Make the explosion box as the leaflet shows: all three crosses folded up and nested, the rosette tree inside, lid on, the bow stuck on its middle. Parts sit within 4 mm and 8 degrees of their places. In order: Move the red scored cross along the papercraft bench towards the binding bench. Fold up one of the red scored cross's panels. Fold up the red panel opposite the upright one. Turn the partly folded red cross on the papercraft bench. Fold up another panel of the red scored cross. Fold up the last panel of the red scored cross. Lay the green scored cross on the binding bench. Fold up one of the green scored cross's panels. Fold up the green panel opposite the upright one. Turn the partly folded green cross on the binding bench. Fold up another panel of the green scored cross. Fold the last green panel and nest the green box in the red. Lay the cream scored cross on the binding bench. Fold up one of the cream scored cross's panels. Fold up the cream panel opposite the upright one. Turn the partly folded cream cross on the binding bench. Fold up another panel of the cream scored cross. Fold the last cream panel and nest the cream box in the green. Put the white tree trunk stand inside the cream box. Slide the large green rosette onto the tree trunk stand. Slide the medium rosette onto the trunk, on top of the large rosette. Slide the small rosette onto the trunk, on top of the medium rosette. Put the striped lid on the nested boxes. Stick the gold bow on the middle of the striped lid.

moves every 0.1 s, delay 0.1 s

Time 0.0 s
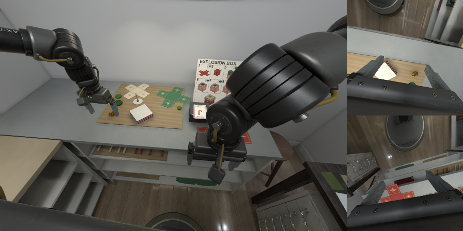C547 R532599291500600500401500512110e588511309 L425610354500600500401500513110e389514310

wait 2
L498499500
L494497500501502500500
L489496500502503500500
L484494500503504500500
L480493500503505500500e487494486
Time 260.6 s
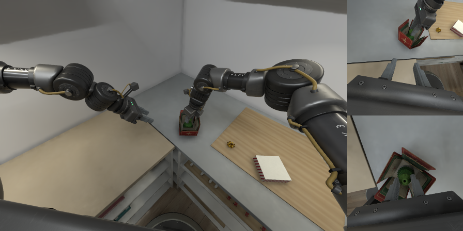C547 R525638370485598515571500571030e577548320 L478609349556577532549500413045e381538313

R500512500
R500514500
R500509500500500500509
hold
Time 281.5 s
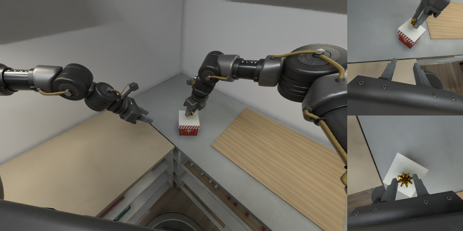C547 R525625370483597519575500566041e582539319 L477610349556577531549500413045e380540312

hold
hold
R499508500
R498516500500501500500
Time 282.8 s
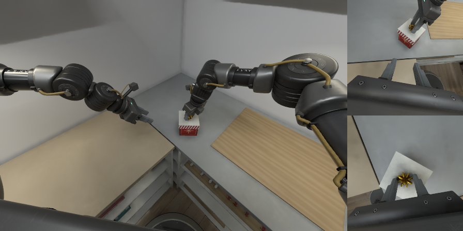C547 R525632371483597519576500565041e581544320 L477610349556577531549500413045e380540312

L500500501
L500501502
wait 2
L501500500
hold
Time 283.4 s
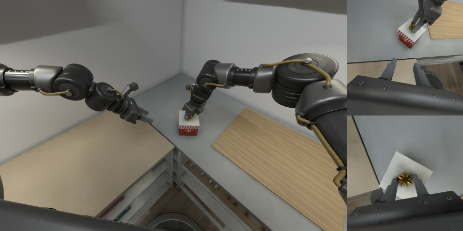C547 R525632371483597519576500565041e581544320 L477610349556577531549500413045e380540313

R500503499500500500509
hold
hold
hold
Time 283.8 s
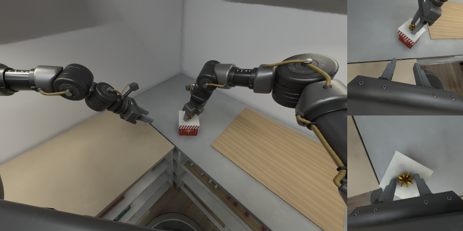C547 R524633371483597520576500565050e581545320 L477610349556577531549500413045e380540313

R501501501
R502500501
R503498502
R503498502
R502498502
hold
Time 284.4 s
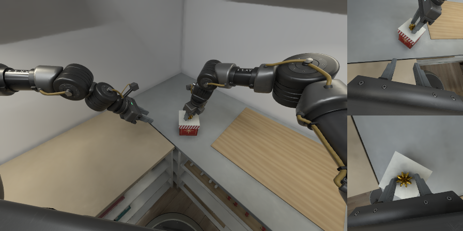C547 R525632371483597519576500565050e581544320 L477610349556577531549500413045e380540312

hold
R500500500
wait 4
L500499499
hold
hold
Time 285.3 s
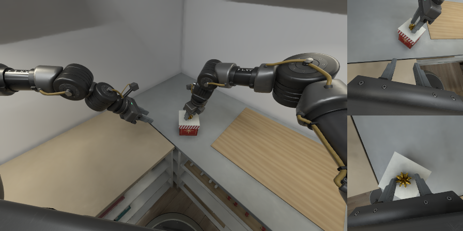C547 R525632371483597519576500565050e581544320 L477610349556577531549500413045e380540312

hold
R499499499
R498495497
R500477495
R505458492e511466493
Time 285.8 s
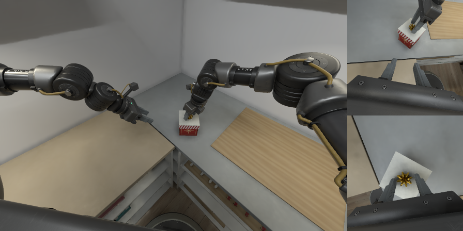C547 R525631371483597519576500565050e581544320 L477610349556577531549500413045e380540312

R513447485e522460489 L500500499
R518450477e528464487
R519461477e528472487
R515472482e519479490
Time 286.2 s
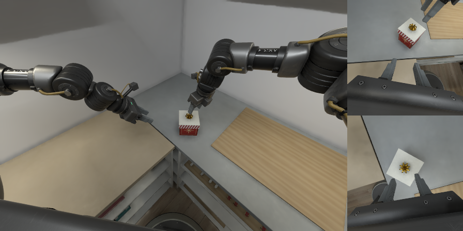C547 R530612365483597520576500565050e588531317 L477609349556577531549500413045e380540312

R509486490
hold
hold
hold
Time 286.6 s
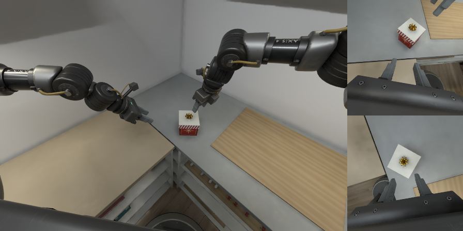C547 R533607361483597520576500565050e594526314 L477610349556577531549500413045e380540312

hold
hold
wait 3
R500499500
hold
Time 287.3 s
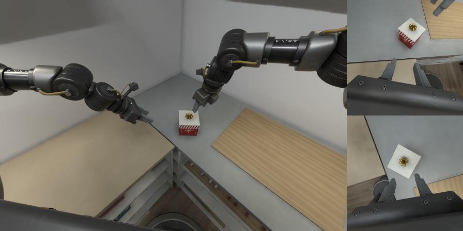C547 R533607361483597519576500565050e594526314 L477610349556577531549500413045e380540312

hold
hold
hold
hold
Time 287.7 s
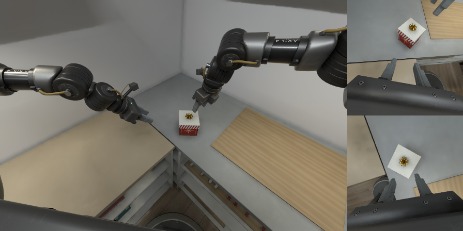C547 R533607361483597519576500565050e594525314 L477610349556577531549500413045e380540312

hold
hold
hold
hold
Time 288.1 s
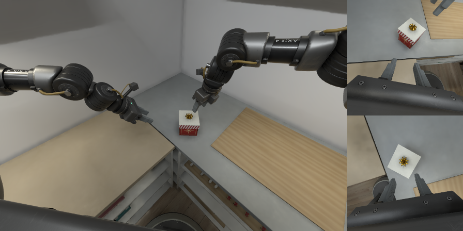C547 R533607361483597519576500565050e594525314 L477610349556577531549500413045e380540312

done
